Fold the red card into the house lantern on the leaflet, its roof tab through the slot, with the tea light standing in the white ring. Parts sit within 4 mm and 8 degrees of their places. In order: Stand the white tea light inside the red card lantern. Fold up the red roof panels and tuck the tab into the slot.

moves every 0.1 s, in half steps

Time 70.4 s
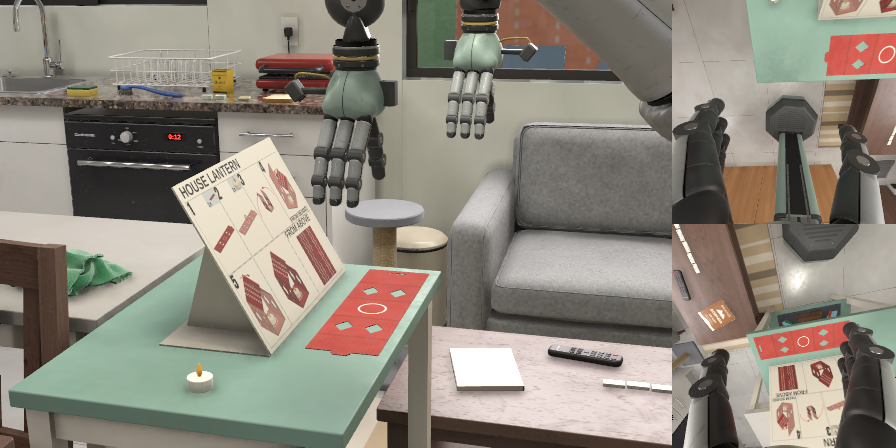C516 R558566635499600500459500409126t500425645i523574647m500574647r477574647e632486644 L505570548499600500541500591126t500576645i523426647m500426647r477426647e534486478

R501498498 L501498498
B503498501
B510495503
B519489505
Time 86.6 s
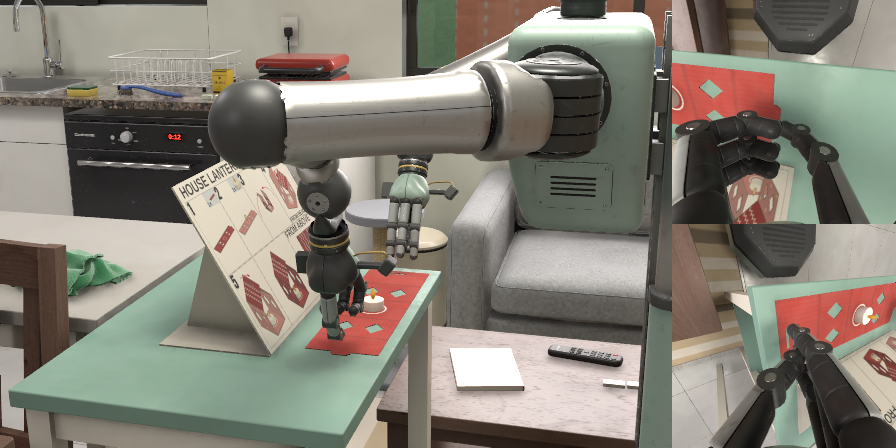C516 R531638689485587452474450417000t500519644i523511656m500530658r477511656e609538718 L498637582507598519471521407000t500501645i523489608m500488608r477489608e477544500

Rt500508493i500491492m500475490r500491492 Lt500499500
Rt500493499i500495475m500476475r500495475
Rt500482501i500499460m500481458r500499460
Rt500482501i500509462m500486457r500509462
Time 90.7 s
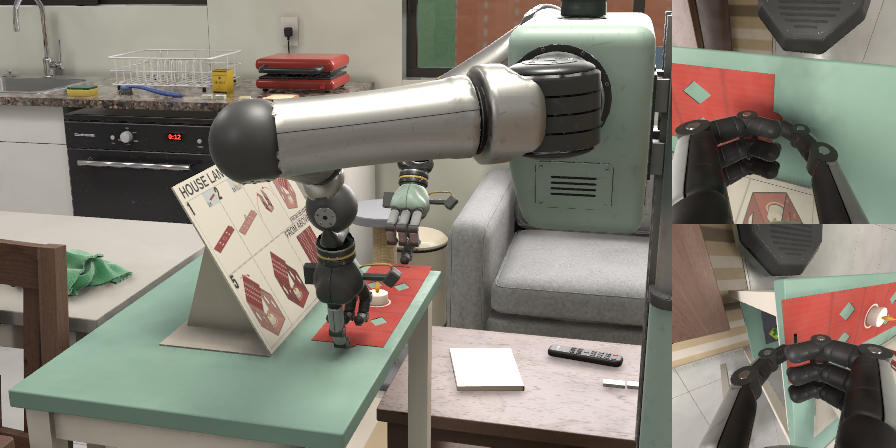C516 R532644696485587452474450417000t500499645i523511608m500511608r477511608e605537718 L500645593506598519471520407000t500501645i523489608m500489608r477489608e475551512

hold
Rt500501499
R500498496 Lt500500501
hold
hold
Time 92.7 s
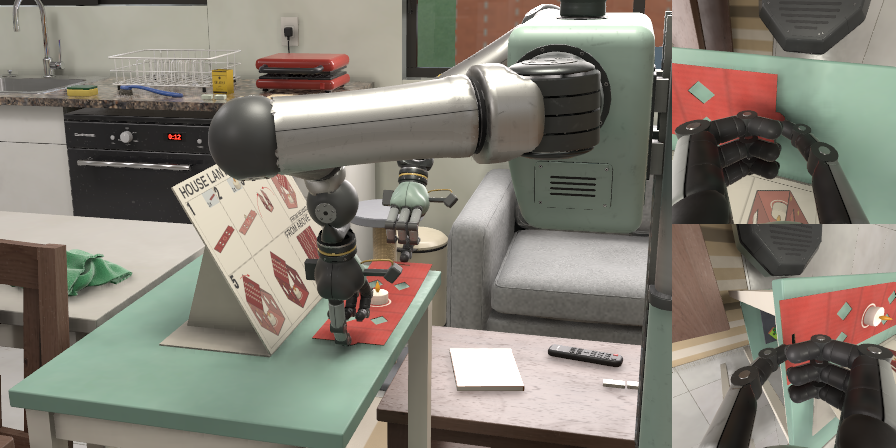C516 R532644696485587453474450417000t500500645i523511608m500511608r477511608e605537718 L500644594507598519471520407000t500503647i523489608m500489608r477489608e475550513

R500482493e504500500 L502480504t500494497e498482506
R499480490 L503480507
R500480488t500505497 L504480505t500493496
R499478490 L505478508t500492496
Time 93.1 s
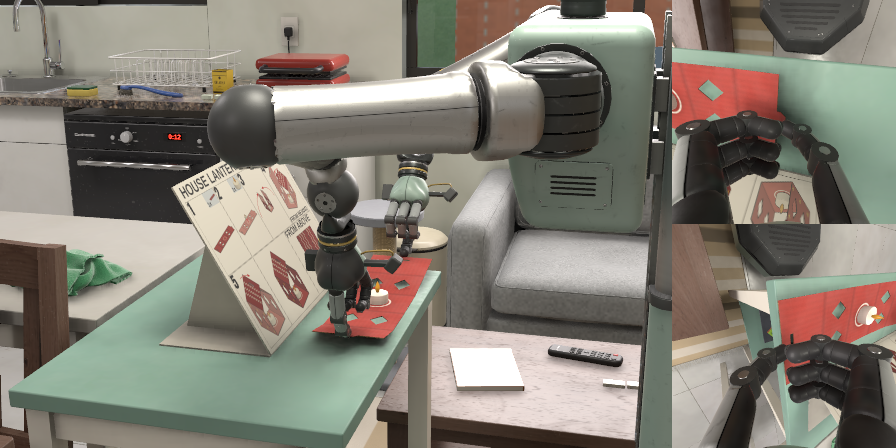C516 R532640695485587453474451417000t500498646i523511608m500511608r477511608e607537718 L501640594506598519471520406000t500503647i523489608m500489608r477489608e474546514

R500482488 L503482509
R500486488t500506497 L503484509t500491495
R500490488 L503488507503500499500
R502500494t500507496 L503500499514500497500
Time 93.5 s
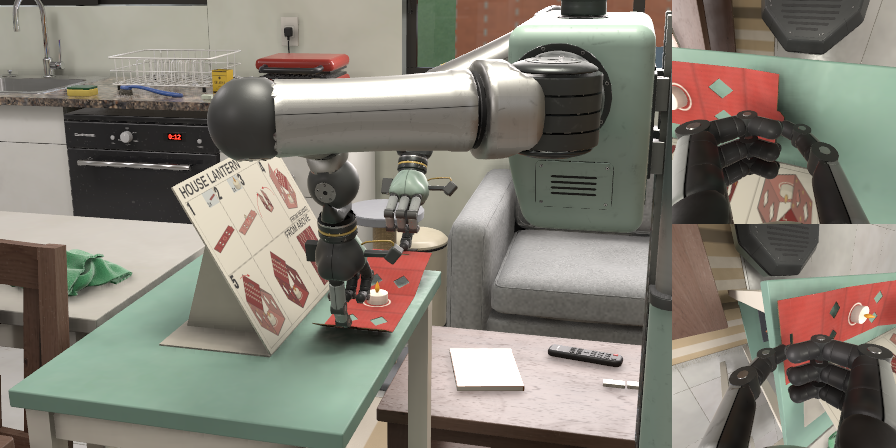C516 R531637694485587453474451417000t500498646i523511608m500511608r477511608e609538718 L501637595506598519471520406000t500502646i523489608m500489608r477489608e474545514

R503512499t500508496 L500512493523500493500t500491495
R503518502 L499518487527500491500
R505518503t500507497 L499518487530500491500t500492496
R507518507 L498518485530500491500
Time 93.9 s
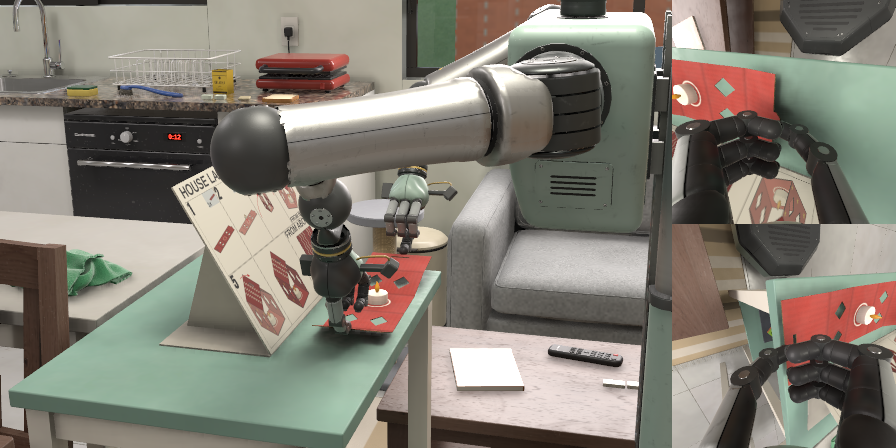C516 R532640695485587453474450417000t500501644i523511608m500511608r477511608e607537718 L500640593512593536473538412000t500497643i523489608m500489608r477489608e478552497

R508516510 L497516482526500493500t500495498
R505510508 L499510487517500496500t500497499
Rt500501499 Lt500502501
Rt500498501 L499500497503500499500t500505503
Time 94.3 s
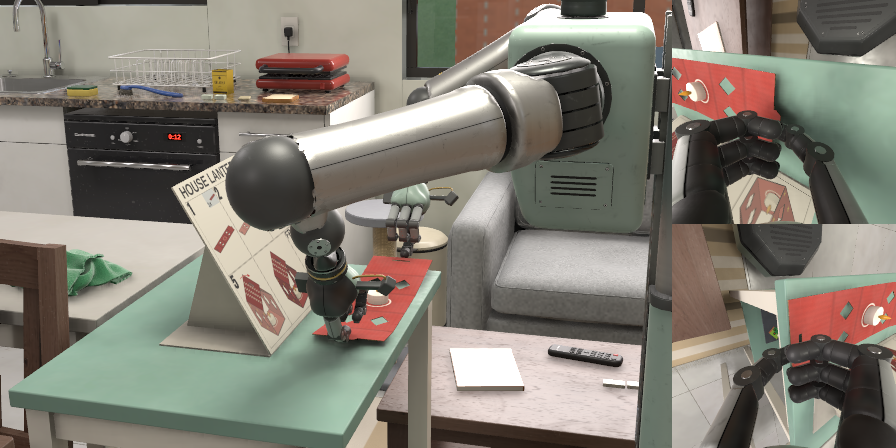C516 R532643697485587452474450417000t500505642i523511608m500511608r477511608e606537718 L500642591515587547474549417000t500493641i523489608m500489608r477489608e482557486

Rt500495502 Lt500506503
Rt500495503 Lt500505503
Rt500496502
hold
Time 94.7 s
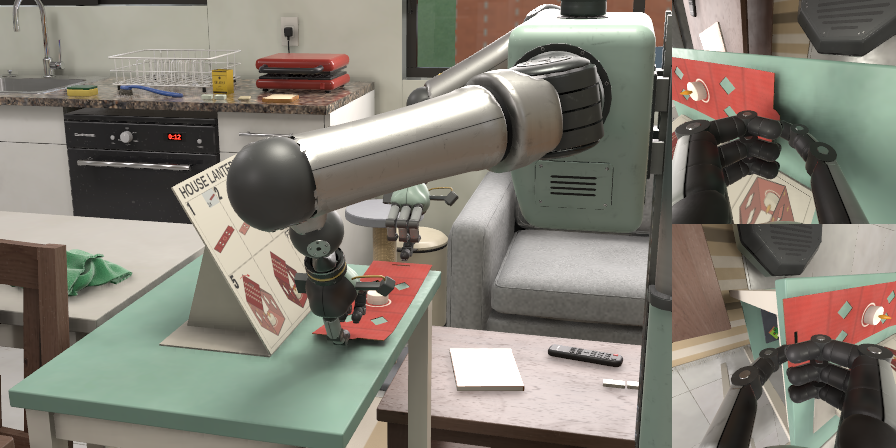C516 R532643697485587452474450417000t500500645i523511608m500511608r477511608e606537718 L500642591515587548474550417000t500499645i523489608m500489608r477489608e482557485

hold
hold
L502498497
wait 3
R501504498 L502504501
R499508497 L503508502
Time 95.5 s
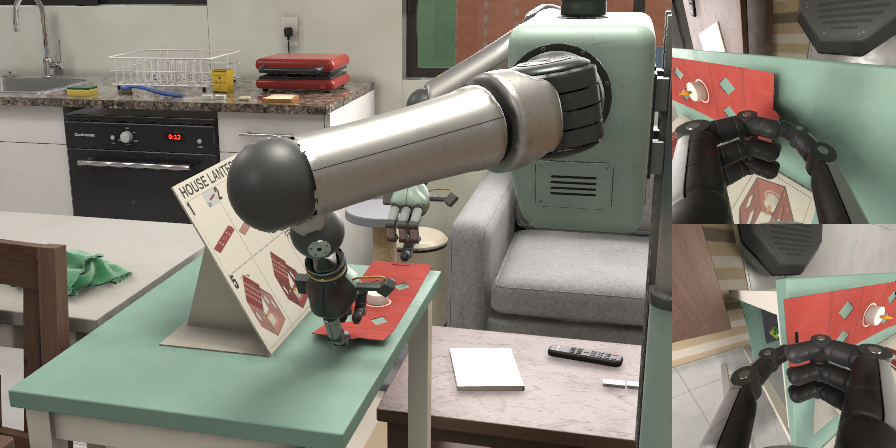C516 R532644697485587452474450417000t500500645i523511608m500511608r477511608e605537718 L500643591515587548474550417000t500499645i523489608m500489608r477489608e482557486

R499506494 L505506503
R500500493 L504502505
R500492493 L502496504
R500488496 L502494501
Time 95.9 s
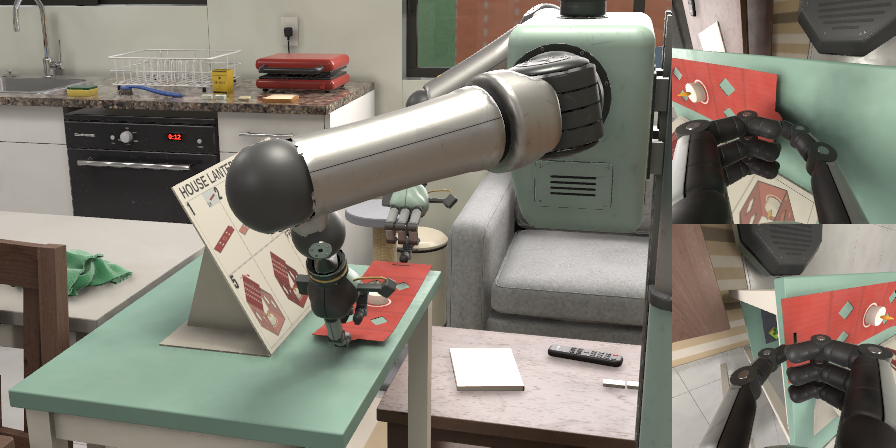C516 R532644696485587452474450417000t500499645i523511608m500511608r477511608e604537718 L500643592515587548474550417000t500500645i523489608m500489608r477489608e482558487

R502486497 L503490499
R502486497 L503488502
R500482496t500501500 L503484502
R502480494 L502484504
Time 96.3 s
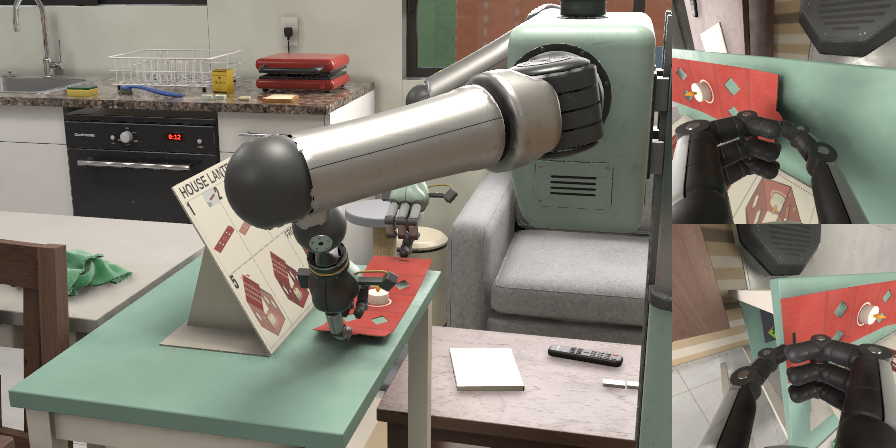C516 R532641696485587452474450417000t500499646i523511608m500511608r477511608e606537718 L500641593515587548474550417000t500501646i523489608m500489608r477489608e482557487

R500474493 L502484504t500499499e495486504
R498472492t500502499 L502486504
R499480490t500503499 L503490502
R499494490t500503498 L503496502
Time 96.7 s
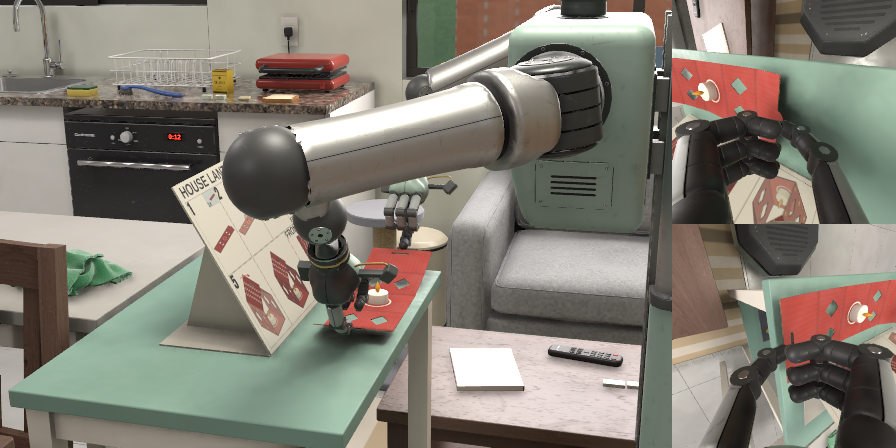C516 R531636695485587453474450417000t500498646i523511608m500511608r477511608e609537718 L501638594515587547474550417000t500501645i523489608m500489608r477489608e481555488

R499500490t500504498 L502500504t500498499
R499502490
R501502491 Lt500497498
Rt500504498 Lt500496498
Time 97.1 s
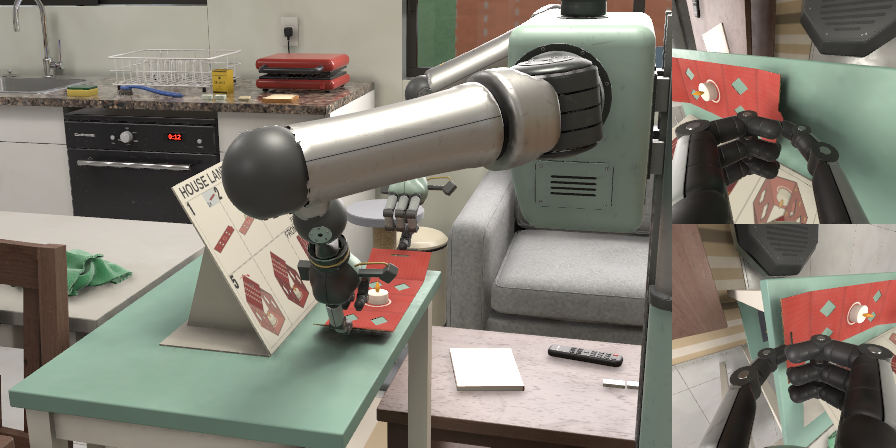C516 R531637694485587453474450417000t500499645i523511608m500511608r477511608e608537718 L501638594515587547474550417000t500501645i523489608m500489608r477489608e481555488

hold
hold
Lt500496499
Rt500504499
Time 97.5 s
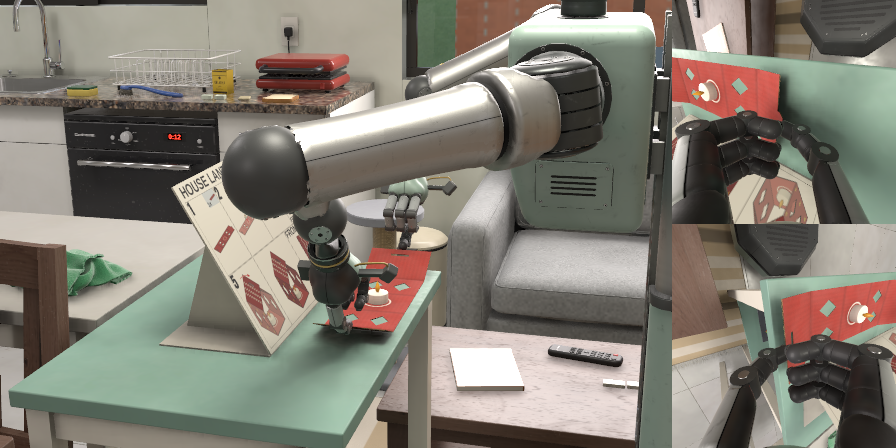C516 R531637694485587453474450417000t500500645i523511608m500511608r477511608e608537718 L501638594515587547474550417000t500501645i523489608m500489608r477489608e481555488

R500494493 L502494504
R499484490 L503484507t500496499
R499472487 L505474508
R498464485 L505468510
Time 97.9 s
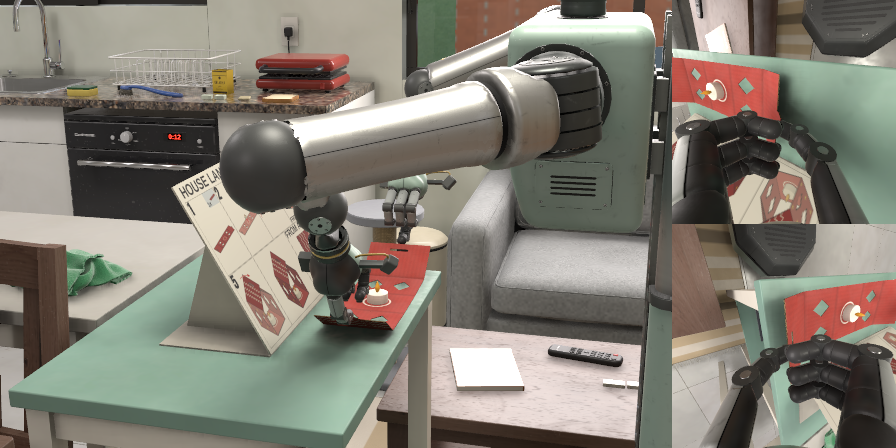C516 R531633693485587453474450417000t500502644i523511608m500511608r477511608e610537718 L501634595515587548474550417000t500498645i523489608m500489608r477489608e480553489

R496462483t500501500 L506462513
R497462482 L506462513t500499500
R497460479t500499500 L506464516
R495462478 L506464516
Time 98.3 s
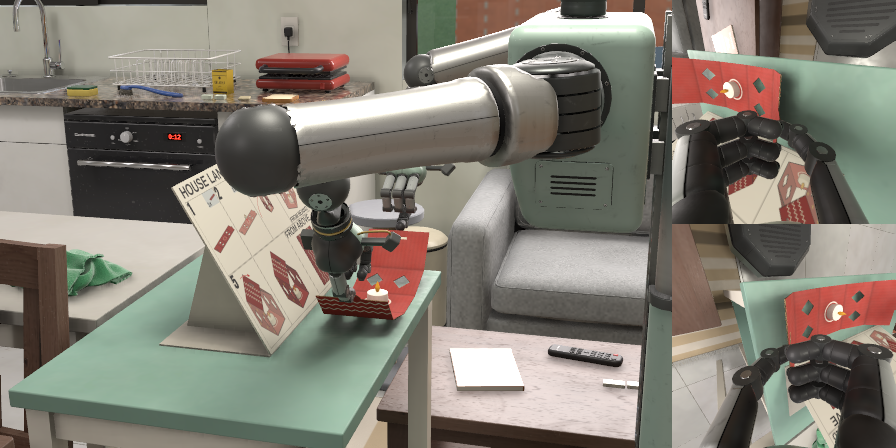C516 R529625689485587453474450417000t500502644i523511608m500511608r477511608e612538718 L502627599515587548474550417000t500498645i523489608m500489608r477489608e479549492

R493464477t500499500 L507464519497500501500t500501500
R494466472501500498500t500499500 L509468523
R493466470504498498500 L510470525497500501500e488472537
R493470467t500499500 L509472527497500501500t500501500
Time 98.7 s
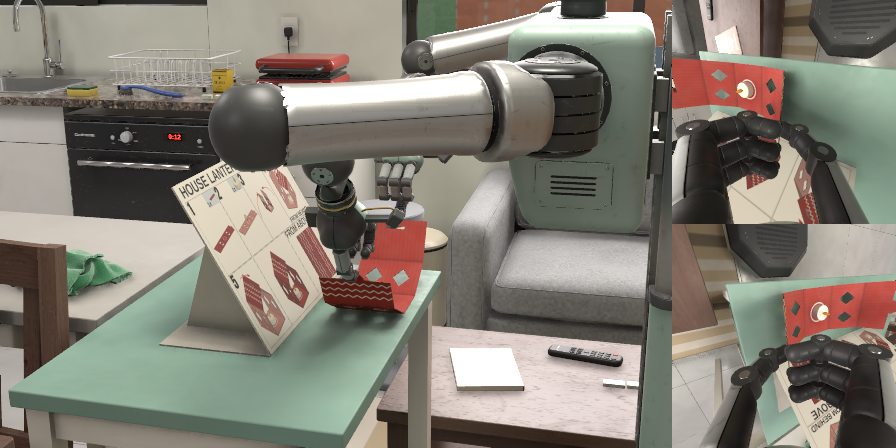C516 R528618684486588454474452416000t500501645i523511608m500511608r477511608e611535717 L504620604515588546474548416000t500499645i523489608m500489608r477489608e477544499

R491474466503500499500 L509476530496500502500
R492478464506500499500 L510480533496500502500
R492482461506500499500 L512484534496500502500
R491486459506500499500t500500501e478476500 L512486534494500501500
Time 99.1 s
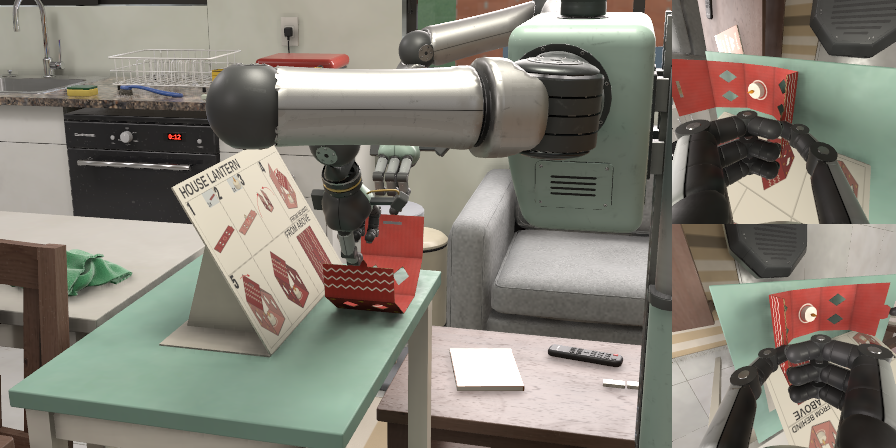C516 R525614676487589457474455414000t500500645i523511608m500511608r477511608e608530717 L506616612513589543473545415000t500500645i523489608m500489608r477489608e475540509

R491490459 L513490535494500501500
R489494457503500499500 L513494535496500502500
R490496460506500499500 L512496534496500502500
R491498466 L510498528t500501500
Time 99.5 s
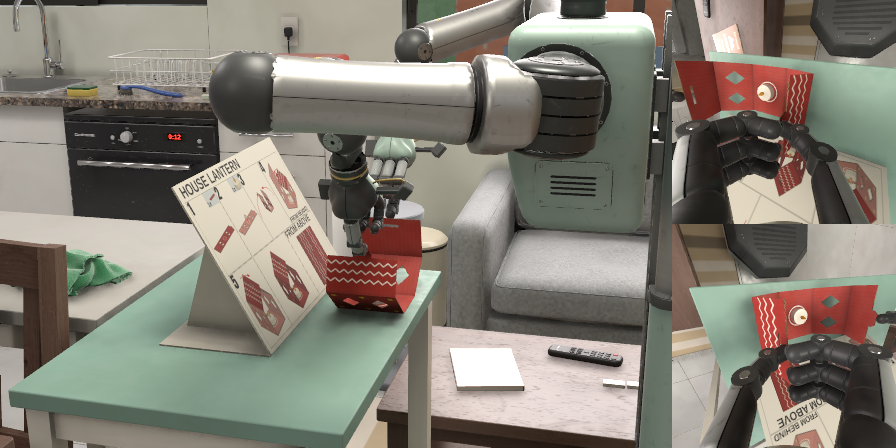C516 R523613668488591461473459413000t500500646i523511608m500511608r477511608e601524717 L509615619512591539473541413000t500500645i523489608m500489608r477489608e474538521

hold
R505500510496500502500t500500499 L498502485503500499500
R513502535492500502500 L492504461508500498500
R517508547489500502500 L487508449511500498500e501518417
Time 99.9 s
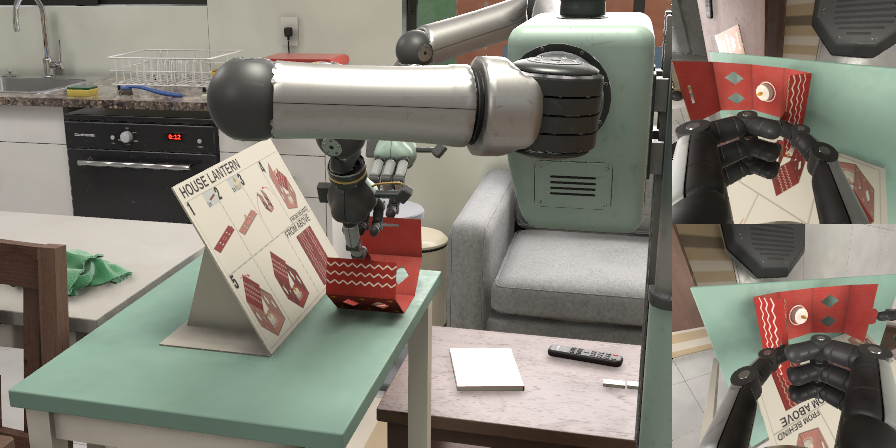C516 R524614672487589457474455415000t500500645i523511608m500511608r477511608e603526717 L508616616513589543473545415000t500501645i523489608m500489608r477489608e474539518

R519514552488500504500e542548505 L485514445512500496500
R517520551490500505500e534550503 L485520445512500496500t500499500
R517526551491500503500 L487526449512500496500
R516530546489500502500 L487528454512500496500
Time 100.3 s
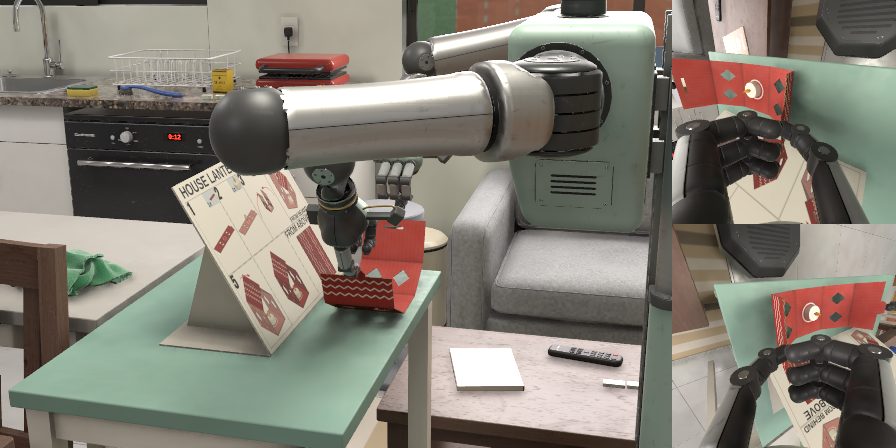C516 R527619683484585449475447419000t500500645i523511608m500511608r477511608e611537718 L504621605516585550475553419000t500500645i523489608m500489608r477489608e477545499

R517536544489500502500 L488536452511500498500
R515538540491500503500 L489538455511500498500
R514536537491500503500 L490536460509500497500
R511534531492500502500 L493534467509500497500
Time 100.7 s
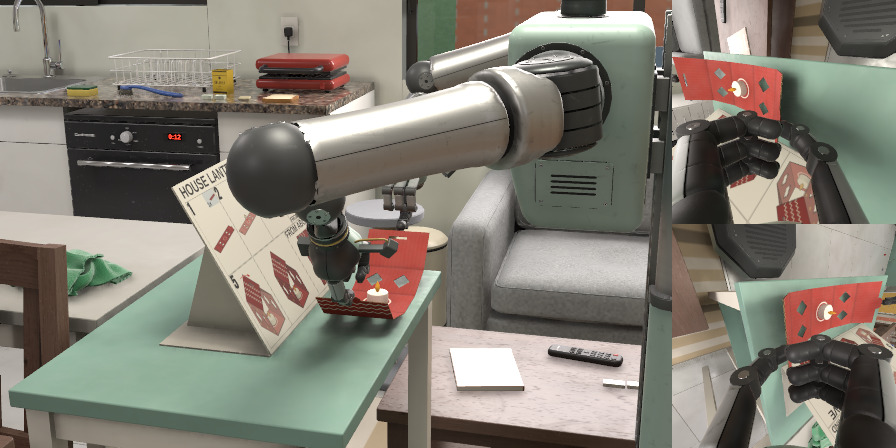C516 R530627692482580442477440424000t500500645i523511608m500511608r477511608e612540718 L501628596518581557476559423000t500500645i523489608m500489608r477489608e483553484

R509524520 L495524478508500498500
R505510508499500502500 L498512489
hold
hold
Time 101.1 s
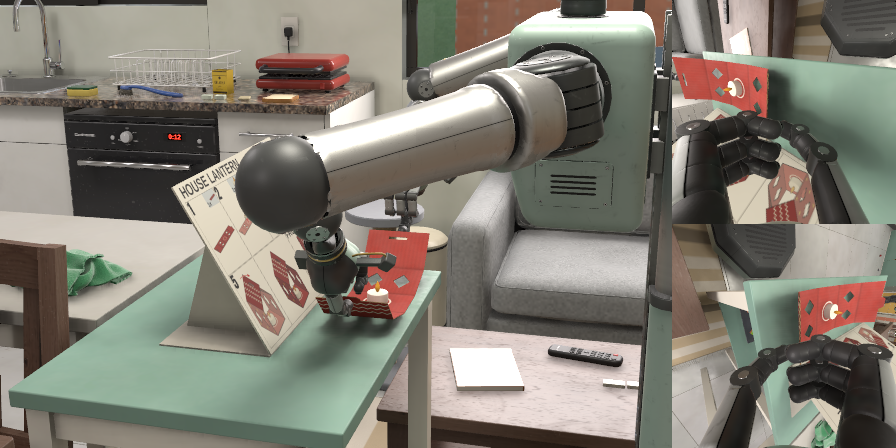C516 R531629694482579441477438425000t500500645i523511608m500511608r477511608e611539718 L501631595518579559476562425000t500500645i523489608m500489608r477489608e485556479

L501498498
R502500494 L502500501
R499506487 L504506505
R497512482 L506512513
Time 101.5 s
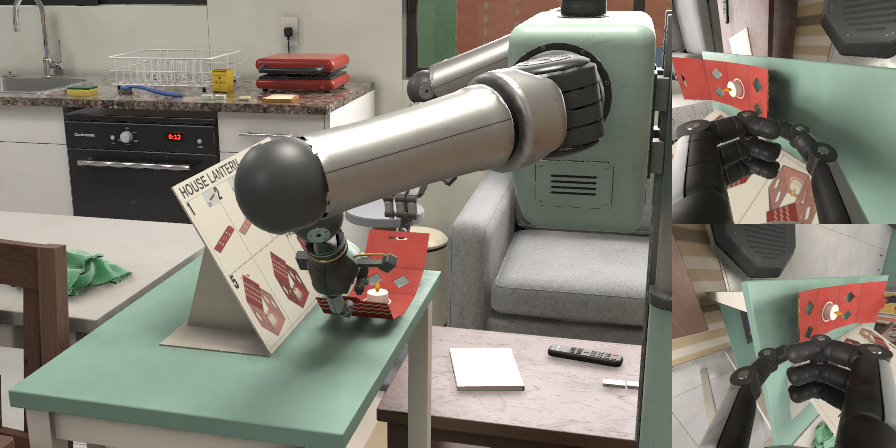C516 R530631692482579441477438425000t500500645i523511608m500511608r477511608e611539718 L501632596518579559476562425000t500500645i523489608m500489608r477489608e485556480

R496514476 L507514519
R494508472 L510510521e487504527
R494498472 L510500521500498500500
R495488475 L509486520
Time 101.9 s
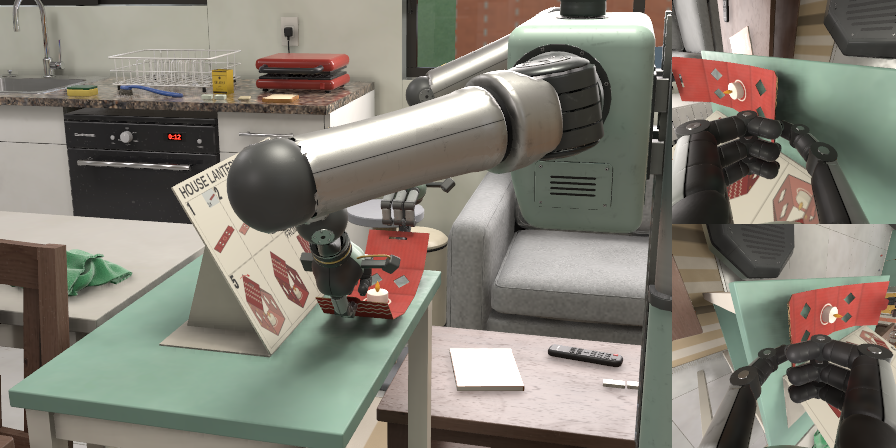C516 R529632687482579441477438425000t500500645i523511608m500511608r477511608e609538718 L503634601518579559477561424000t500500645i523489608m500489608r477489608e482557485

R496480481 L506478516
R496476483 L506474516503500499500
R498478485497500501500 L506474516506500499500
R497478482494500501500 L507472519508500498500
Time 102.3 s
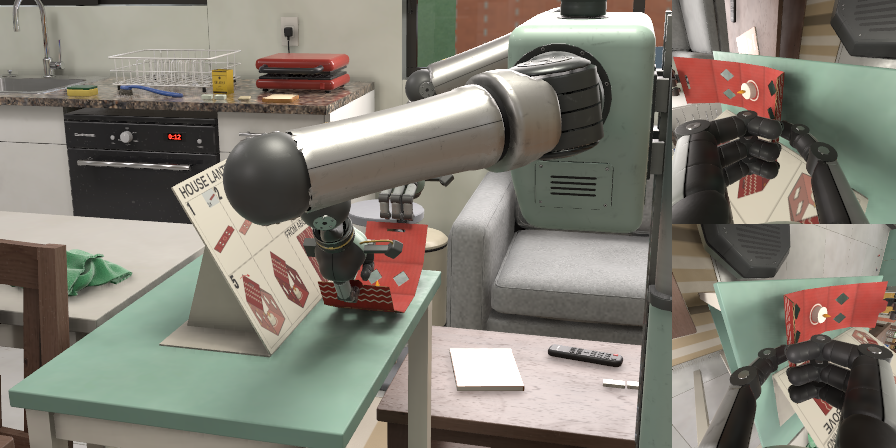C516 R528628684482578440477437425000t500500645i523511608m500511608r477511608e610539718 L504628605518577561478563426000t500500645i523489608m500489608r477489608e481556488

R497476479492500502500 L508472522509500497500
R495474475491500503500 L510472525511500498500
R494474472489500502500 L511472531514500497500
R493474467489500502500 L512472534515500495500
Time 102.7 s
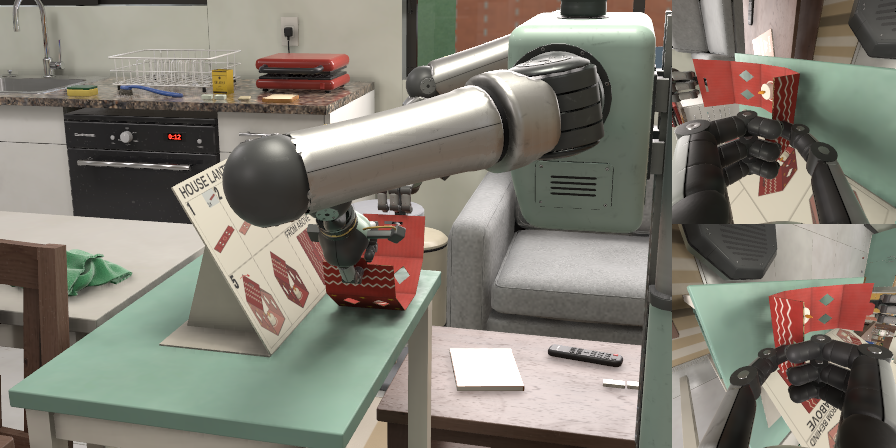C516 R526623679480573435478432430000t500500645i523511608m500511608r477511608e612540718 L506622611520571567479570432000t500500645i523489608m500489608r477489608e481557489

R491476466488500504500 L511476538515500495500
R491476466487500506500 L513480539517500496500e496512517
R494480465485500505500 L515482540518500495500
R493482462486500503500t500501500 L515484543518500495500
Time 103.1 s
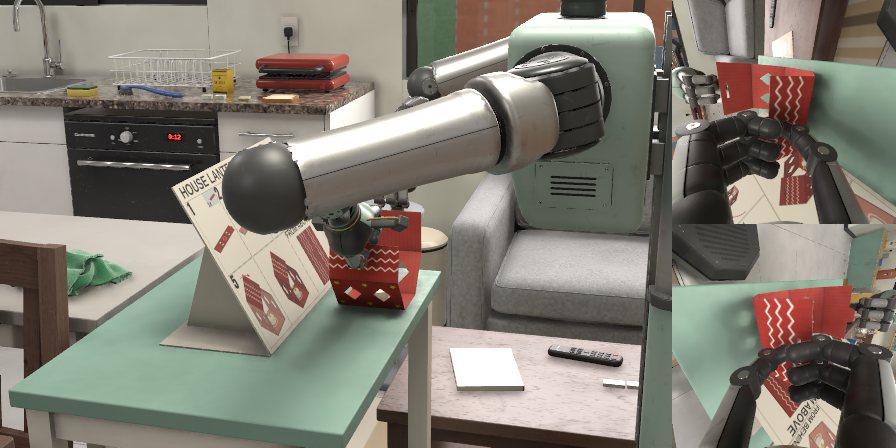C516 R524618671478566428481424437000t500500645i523511608m500511608r477511608e612541718 L509618621523562575482578440000t500500645i523489608m500489608r477489608e480560492

R492484461488500504500 L514490545518500495500
R490488463487502506500 L512496544514500497500
R492492461485502505500 L515498543508500498500
R493494462488500504500 L515500543506500499500
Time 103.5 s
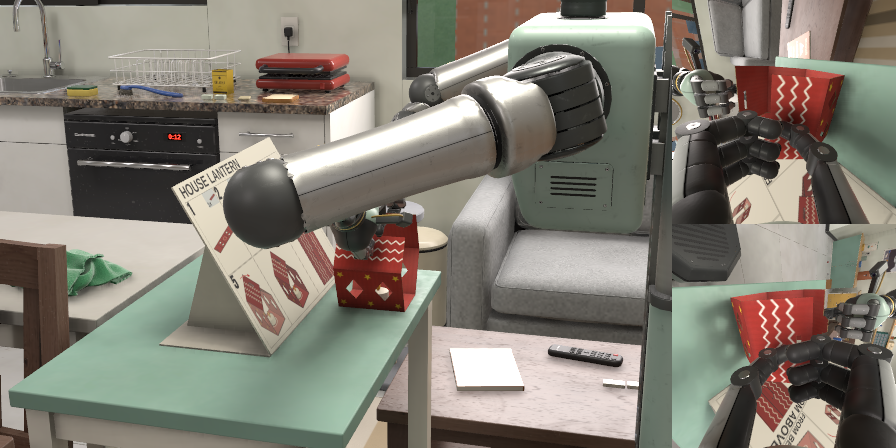C516 R521616663476558422483418445000t500500645i523511608m500511608r477511608e612541718 L512617631525555580484583447000t500500645i523489608m500489608r477489608e480565498

R493496467491500503500t500500501 L514504537
R495498475 L510504525
R499498487497500501500 L505500510
hold
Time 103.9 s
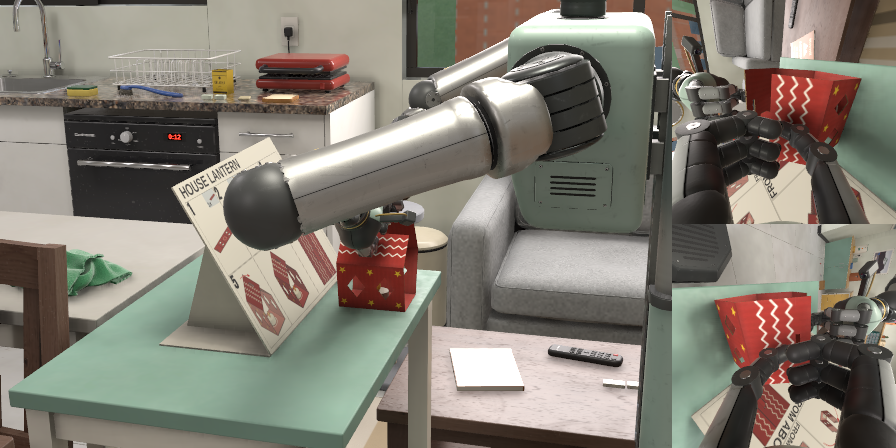C516 R520616659476554420484416448000t500500646i523511608m500511608r477511608e609539718 L514618636525554580484584448000t500500645i523489608m500489608r477489608e479568504

Lt500501501
hold
Rt500500499
R500498496 L503500502
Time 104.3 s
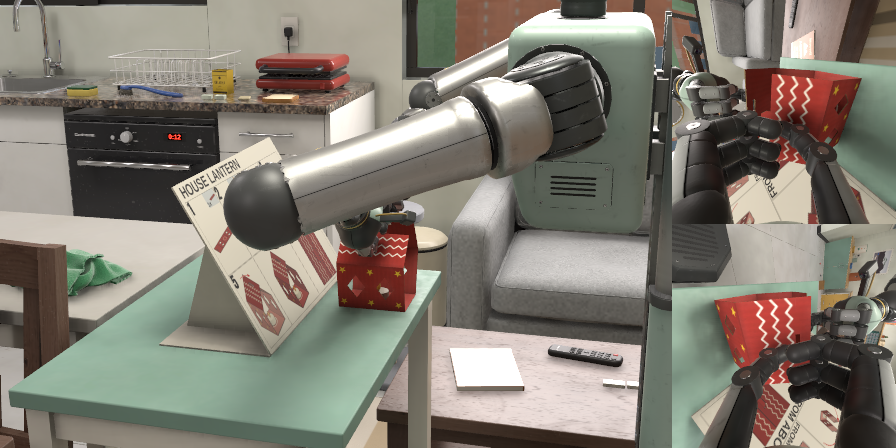C516 R520616659475554420484416448000t500501645i523511608m500511608r477511608e609539718 L514618636525554580484584448000t500500645i523489608m500489608r477489608e479568504

R500498493 L505500508t500501500
R499498487 L505500510
R498498485 L507500512e496496517
R498498485t500499500 L505500510
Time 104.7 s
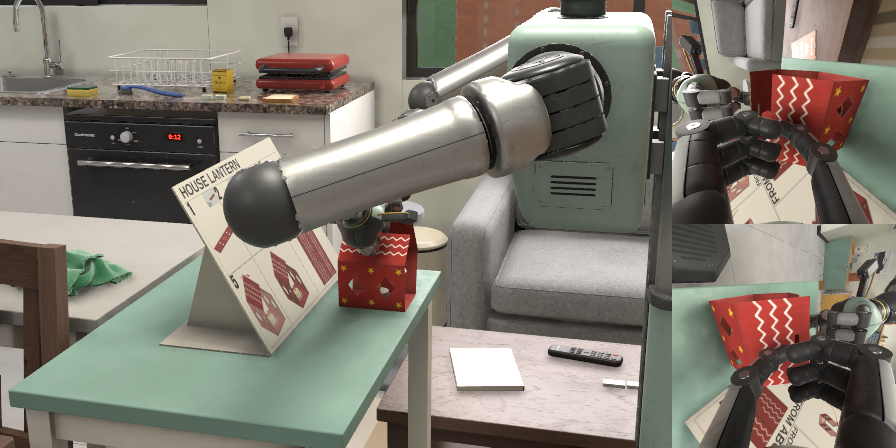C516 R519616657476554420484416448000t500501645i523511608m500511608r477511608e608538718 L515618639525554580484584448000t500500645i523489608m500489608r477489608e479568507

R499498487 L504500505
R499500487t500499501 L502500501
R499500487
R499500487
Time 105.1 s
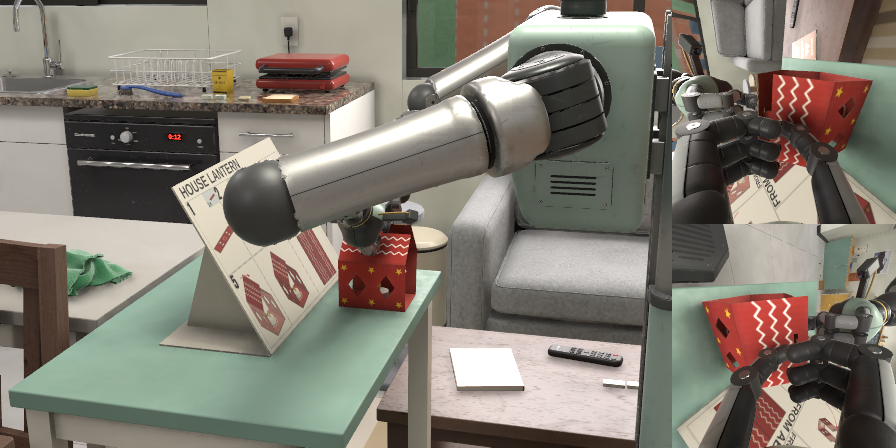C516 R519616655475554420484416448000t500500645i523511608m500511608r477511608e606537718 L515618640525554580484584448000t500500645i523489608m500489608r477489608e478568508

R499500490 L500498496
R499500490 L500498493
R499500490 L498498492t500499500
R499500490 L500498493
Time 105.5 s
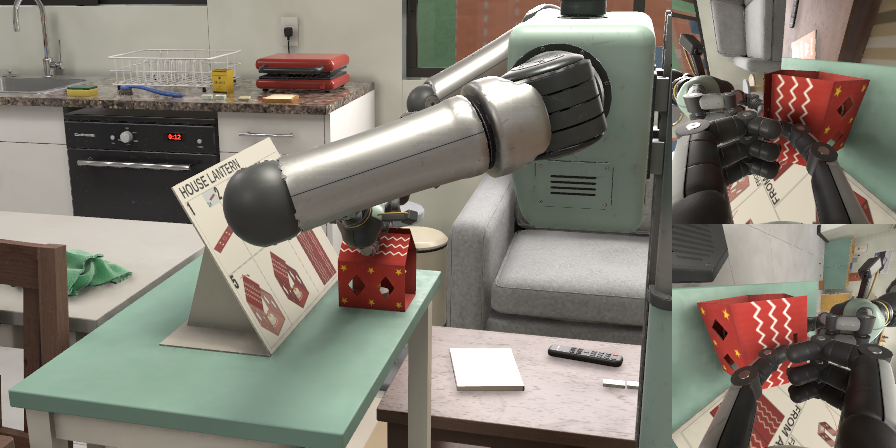C516 R518617653476554420484416448000t500500645i523511608m500511608r477511608e605537718 L514618639525554580484584448000t500500645i523489608m500489608r477489608e478568508

R499500490 L502496494
R500500493 L500496496
hold
Lt500501500
hold
R502498497
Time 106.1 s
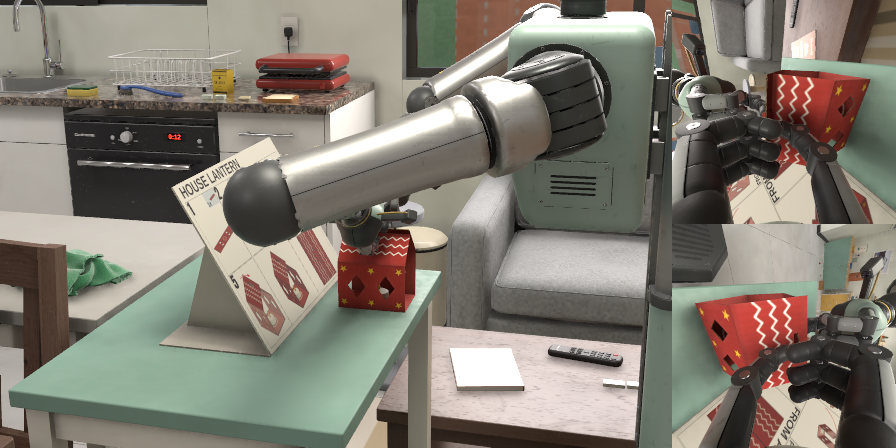C516 R518617652475554420484416448000t500500645i523511608m500511608r477511608e604536718 L514618638525554580484584448000t500500645i523489608m500489608r477489608e478567507

R503494502 L501494491
R507486514 L497486479
R515472536 L493472460
R524460558 L490460434
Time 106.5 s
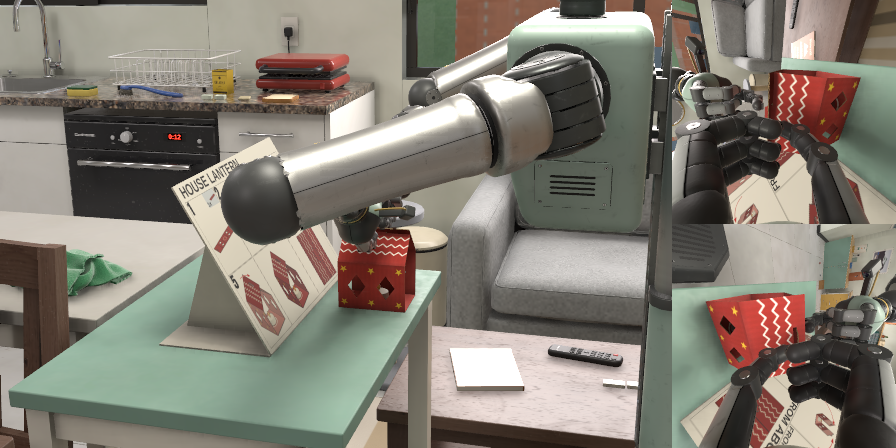C516 R520613658475554420484416448000t500500645i523511608m500511608r477511608e609539718 L513614632525554580484584448000t500500645i523489608m500489608r477489608e479565502

R535454572 L492454416
R543454577 L493456407e524460406
R544458576 L493460410e531460408
R539466565 L496468421
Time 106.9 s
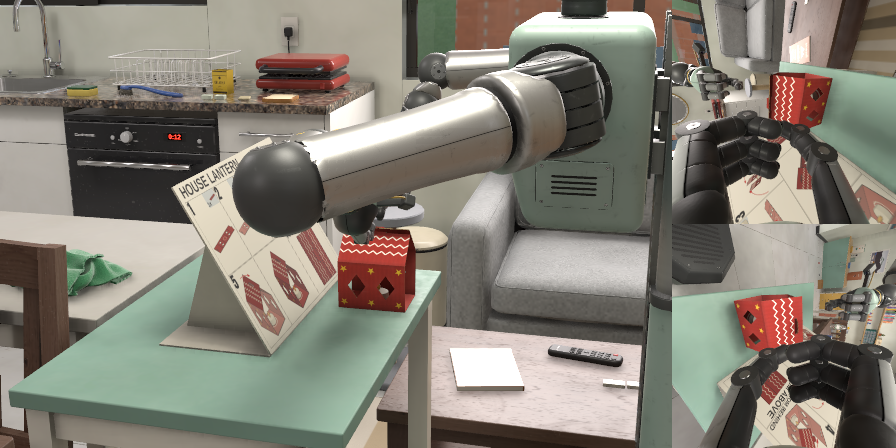C516 R529604675474554420484416449000t500500645i523511608m500511608r477511608e621552715 L511605613524554580484584448000t500500645i523489608m500489608r477489608e484557482

R528474549 L497476441
R514486523 L499488471
hold
hold
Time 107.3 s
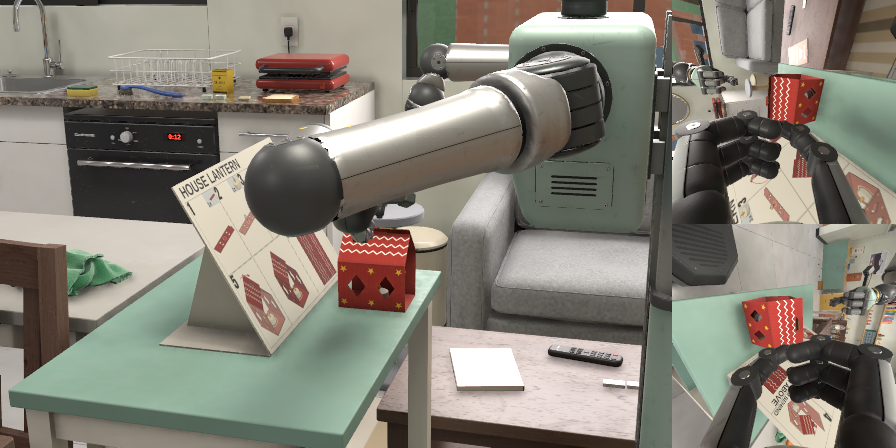C516 R531602679475554420484416448000t500500645i523511608m500511608r477511608e622553715 L511603608525554580484584448000t500500645i523489608m500489608r477489608e488555474

hold
hold
hold
hold
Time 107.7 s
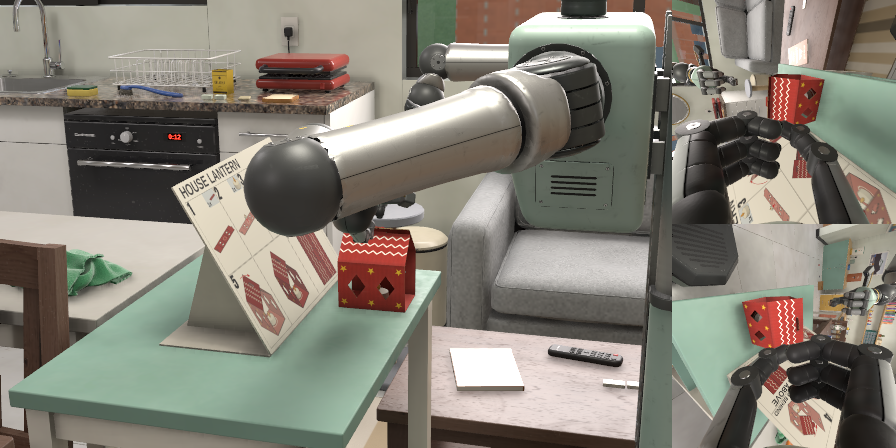C516 R531602679475554420484416448000t500500645i523511608m500511608r477511608e622553715 L511603608525554580484584448000t500500645i523489608m500489608r477489608e488555475

hold
hold
L501498498
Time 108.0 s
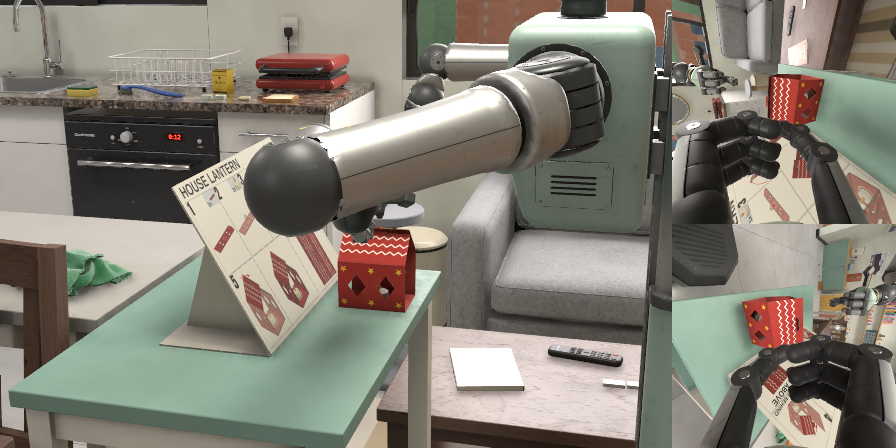C516 R531602679475554420484416448000t500500645i523511608m500511608r477511608e622553715 L511603608525554580484584448000t500500645i523489608m500489608r477489608e488555475

done
